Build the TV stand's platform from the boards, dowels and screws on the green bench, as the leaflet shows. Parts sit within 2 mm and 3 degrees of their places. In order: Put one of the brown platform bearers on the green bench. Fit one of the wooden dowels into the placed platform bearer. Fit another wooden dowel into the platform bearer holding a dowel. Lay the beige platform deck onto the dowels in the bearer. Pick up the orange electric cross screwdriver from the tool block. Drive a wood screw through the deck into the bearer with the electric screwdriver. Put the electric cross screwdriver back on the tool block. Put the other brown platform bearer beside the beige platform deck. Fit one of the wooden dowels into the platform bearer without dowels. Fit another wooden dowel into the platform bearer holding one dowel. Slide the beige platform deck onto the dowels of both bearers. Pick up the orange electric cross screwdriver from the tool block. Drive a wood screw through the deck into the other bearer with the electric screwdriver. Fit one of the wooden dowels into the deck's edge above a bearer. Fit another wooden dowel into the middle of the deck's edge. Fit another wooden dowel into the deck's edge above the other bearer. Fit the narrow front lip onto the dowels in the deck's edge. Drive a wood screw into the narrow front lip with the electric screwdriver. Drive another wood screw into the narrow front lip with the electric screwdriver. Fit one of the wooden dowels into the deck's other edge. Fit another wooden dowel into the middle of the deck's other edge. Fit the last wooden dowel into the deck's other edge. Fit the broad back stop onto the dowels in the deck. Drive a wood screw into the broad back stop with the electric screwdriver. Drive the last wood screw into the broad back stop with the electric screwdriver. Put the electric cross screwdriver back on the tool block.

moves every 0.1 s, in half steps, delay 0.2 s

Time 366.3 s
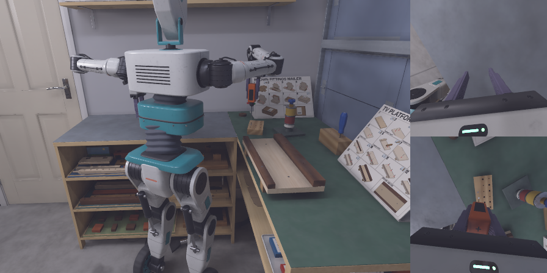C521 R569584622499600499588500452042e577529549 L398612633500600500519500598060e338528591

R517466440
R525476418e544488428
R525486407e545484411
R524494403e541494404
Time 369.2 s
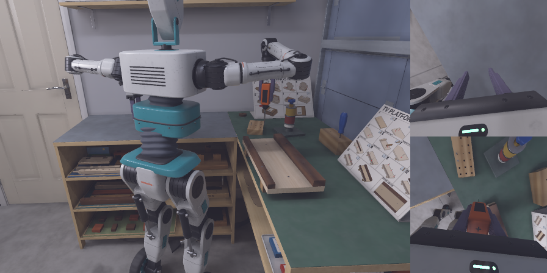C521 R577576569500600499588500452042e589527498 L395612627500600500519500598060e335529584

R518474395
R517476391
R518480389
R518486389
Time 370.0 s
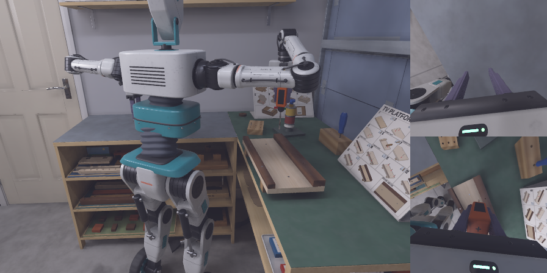C521 R585567525500600500588500452042e579531457 L395612626500600500519500598060e335529584

R518504389e416474414
R518504389e409464422
R518502392e406456433
R519504396e407446448
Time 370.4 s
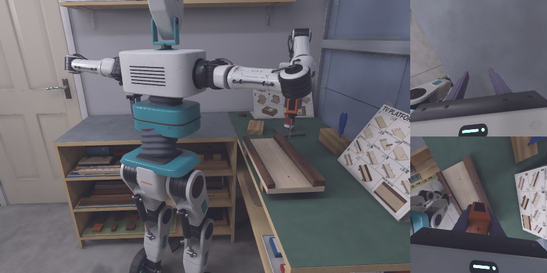C521 R589568501499600499588500452042e564530437 L395612626500600500519500598060e335528584

R518506405e416442464
R514504427e442464479
R506502452
R505500478
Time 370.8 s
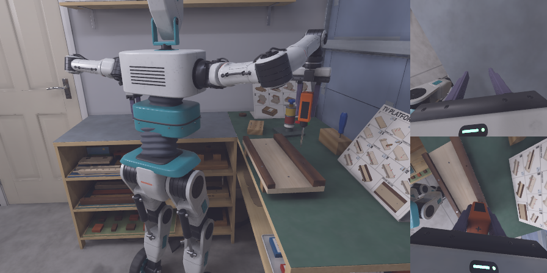C521 R593570478499600499588501452042e544519425 L395612626500600500519500598060e335528584

hold
R500498500
hold
hold
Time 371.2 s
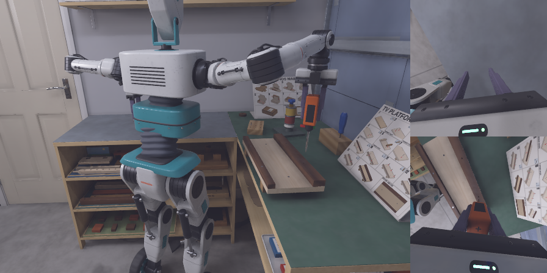C521 R595570472499600499588500452042e540518424 L395612626500600500519500598060e335528584

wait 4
R500498503
hold
hold
hold
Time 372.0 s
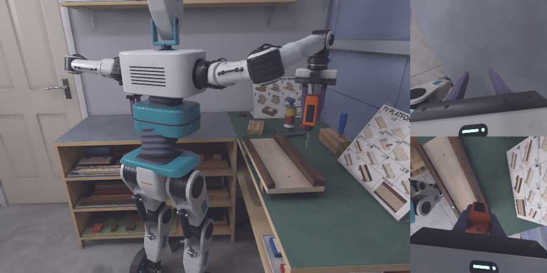C521 R595570472499600499588500452042e540518424 L395612626500600500519500598060e335528584

R496500520
R493504541
R488508569
R485512590
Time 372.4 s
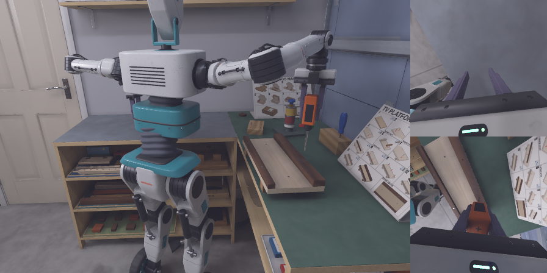C521 R594571475499600499588500452042e541517424 L395612626500600500519500598060e335528584

R482514602
R481514606e576514545
R480512609
R480508609
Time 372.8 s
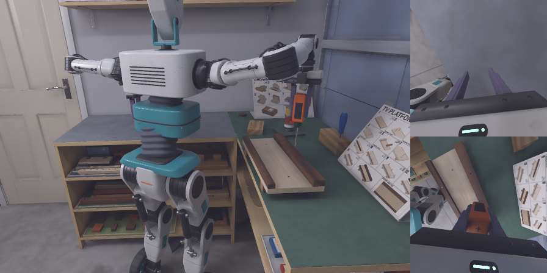C521 R591574494499600498588500452042e552516430 L395612626500600500519500598060e335528584

R480508609
R480506609
R482506608
R483504609
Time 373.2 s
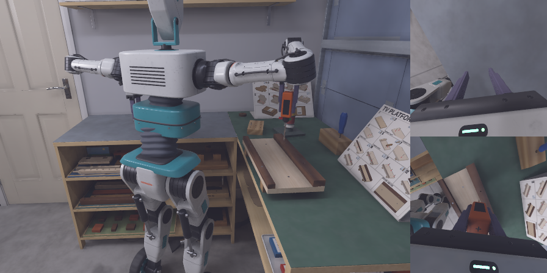C521 R586576518499600498588500452042e570522445 L395612626500600500519500598060e335528584

R480502609
R480500609
R480500609e528532618
R479500610e517506612
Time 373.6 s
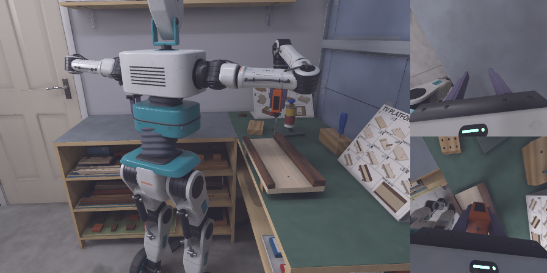C521 R582577542499600498588500452042e585534469 L395612626500600500519500598060e335528584

R479502610e509486603
R480504609e501478597
R480506609e494470595
R482508608e487472593
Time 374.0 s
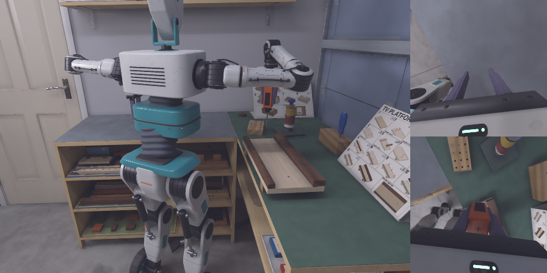C521 R578578566499600498587500452042e589537495 L395612626500600500519500598060e335529584

R483512609e480484594
R483514609
R482516608
R484518607
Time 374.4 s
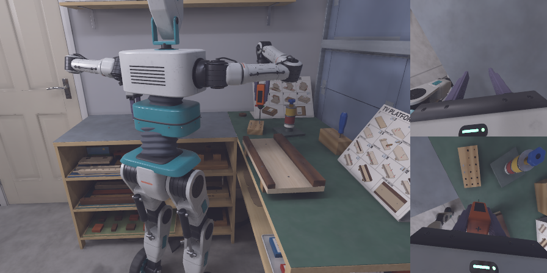C521 R574580590499600498587500452042e586532517 L395612626500600500519500598060e335528584

R484520604
R484518595
R489514573
R494508548
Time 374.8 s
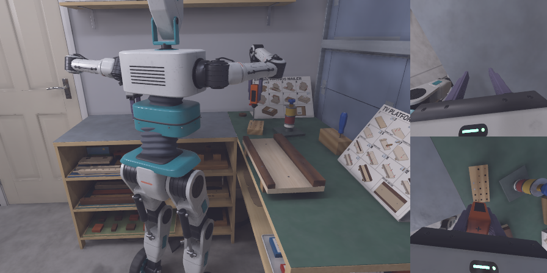C521 R570585612499600497587500452042e576532538 L395612626500600500519500598060e335528584

R501502523
hold
hold
R500498500
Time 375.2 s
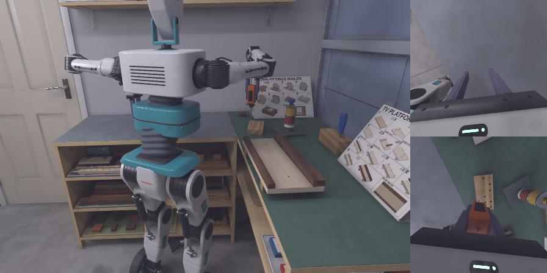C521 R568587621499600498588500452042e568531548 L395612626500600500519500598060e335528584

hold
hold
hold
R501510502
R505520503
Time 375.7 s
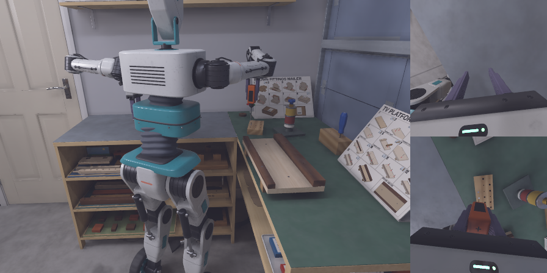C521 R568587621499600499588500452042e568531548 L395612626500600500519500598060e335528584

R504522502
R501516502
R500510500
R500506500
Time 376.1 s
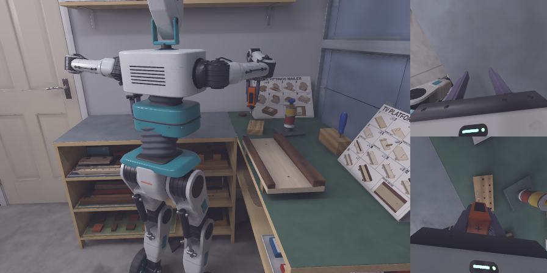C521 R569590622499600499588500452042e568533548 L395612626500600500519500598060e335528584

R499508498
R497508500
hold
R500508500
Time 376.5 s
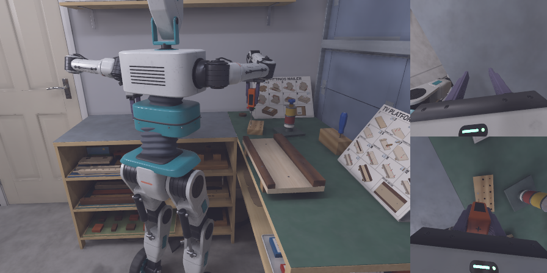C521 R569592622499600499588500452042e568534548 L395612626500600500519500598060e335528584

hold
hold
hold
hold
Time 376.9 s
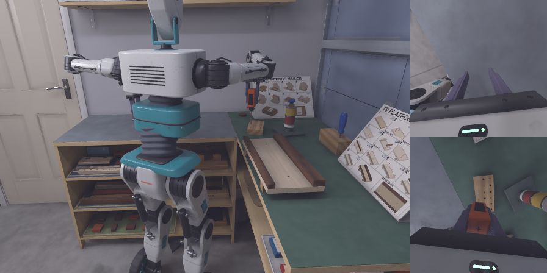C521 R569592622500600499588500452042e568534548 L395612626500600500519500598060e335528584

hold
R500496500
R500484500
R500472500
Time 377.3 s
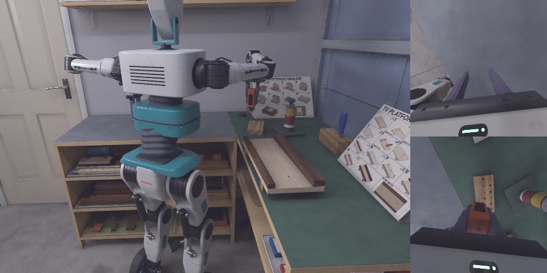C521 R569592622500600499588500452042e568534548 L395612626500600500519500598060e335528584

R500466500
R500466500
R500464500
R499454496
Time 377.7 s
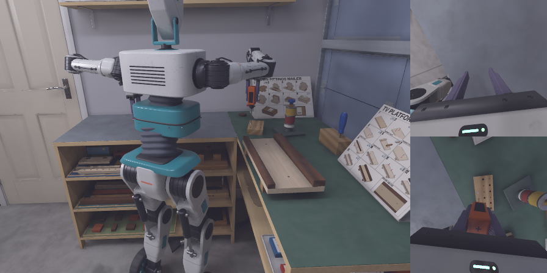C521 R569588622499600499588500452042e568532548 L395612626500600500519500598060e335528584

R500446487
R508452457
R514466424e555488429
R518474405e562476407
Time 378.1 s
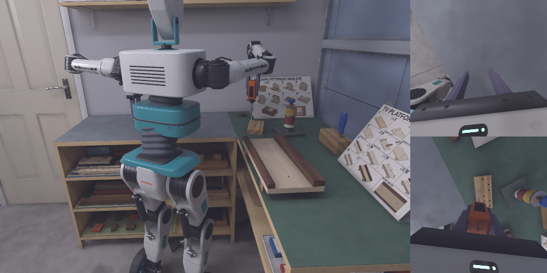C521 R569579621499600499588500452042e568527548 L395612626500600500519500598060e335528584

R516476396e556476402
R515478395e545484406
R516482393
R518484395
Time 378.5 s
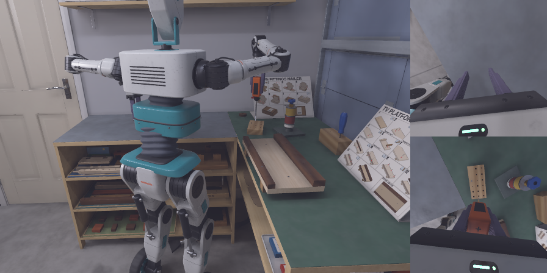C521 R572572602500600500588500452042e580523530 L395612626500600500519500598060e335528584

R518484395
R518488395
R516490393
R518490392
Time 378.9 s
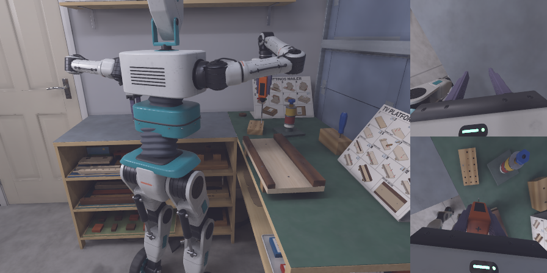C521 R576569580500600500588500452042e587524509 L395612626500600500519500598060e335529584

R519492394
R518496395
R516498393
R516498393
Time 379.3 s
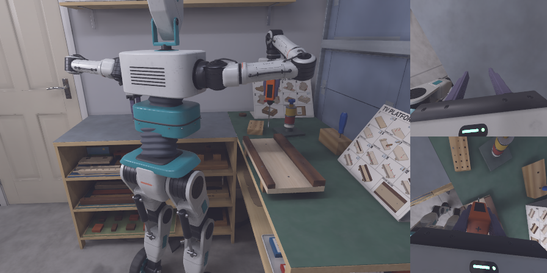C521 R580567557500600500588500452042e589526487 L395612626500600500519500598060e335529584

R518498395
R518500395
R518500395
R518502395
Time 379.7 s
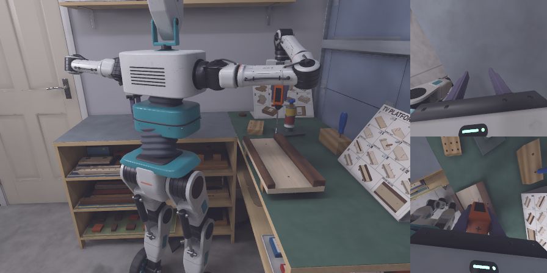C521 R584567534500600500588500452042e583530465 L395612626500600500519500598060e335529584

R518502395e441504416
R518504395e430488415 Le503494500
R516504396e418476417
R516504396e415464428 Le499508498
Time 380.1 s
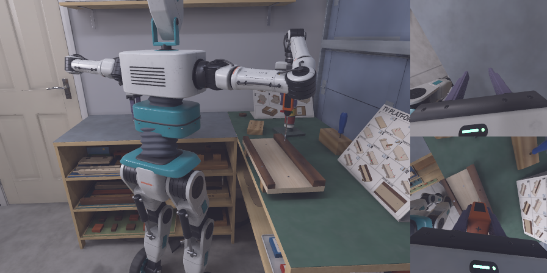C521 R588568511499600499588500452042e572533446 L395612626500600500519500598060e335528584

R518502398e411450439
R516502402e414448452
R517502412e420442466
R512502431e442452481
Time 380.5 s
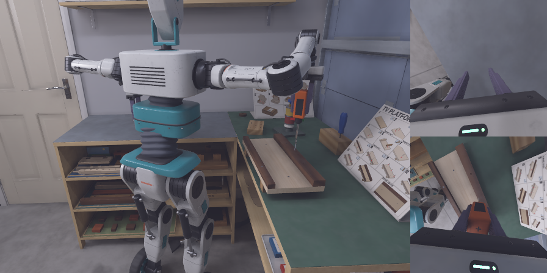C521 R592570488499600499588500452042e553525429 L395612626500600500519500598060e335529584

R508500457e467472492
R503498479e485494495
hold
hold
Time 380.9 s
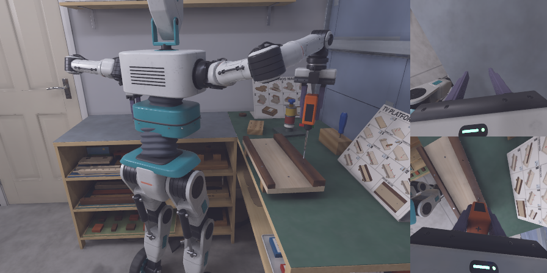C521 R595570473499600499588500452042e540516424 L395612626500600500519500598060e335529584

hold
hold
hold
hold
R500510503
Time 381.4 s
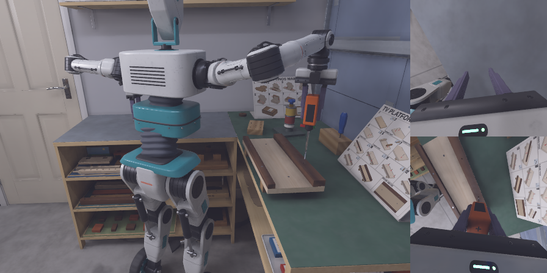C521 R595570472499600499588500452042e540516424 L395612626500600500519500598060e335529584

R501522504
R501522502
R500516500
R500518500
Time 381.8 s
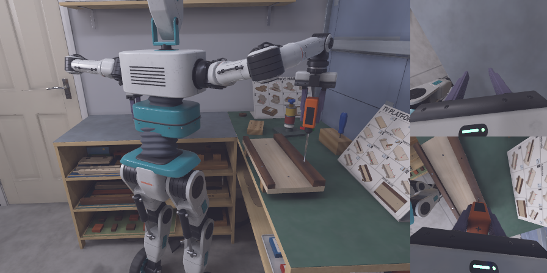C521 R595573473499600499588500452042e540516424 L395612626500600500519500598060e335529584

R500522500
R500522500
R500518500
R500510500
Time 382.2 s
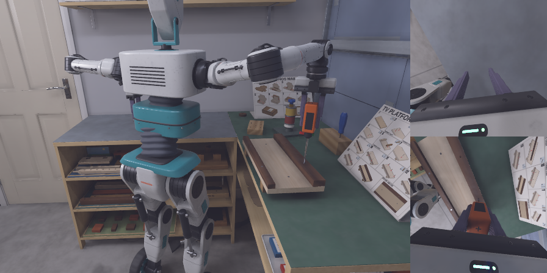C521 R595578473499600499588500452042e539517424 L395612626500600500519500598060e335529584

hold
hold
hold
R500502500
R500506500
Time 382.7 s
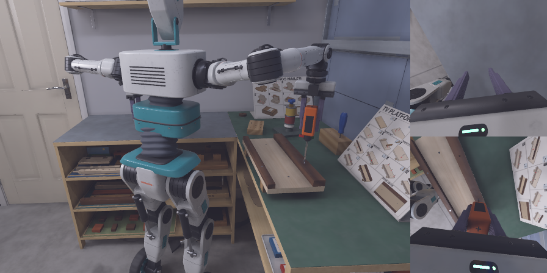C521 R595581473499600499588500452042e539517424 L395612626500600500519500598060e335529584

R498506501
R498508501
R500512500
R500514500
